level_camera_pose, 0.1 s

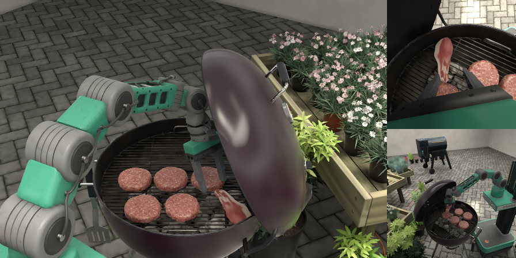R 48 967 1121, 22 94 -26, -77 0 -63, 66. Camera 1813, -1 57 82, 100 1 0
R512742530522594474423500437066

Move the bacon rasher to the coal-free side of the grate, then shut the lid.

R514744530522594474423500437066
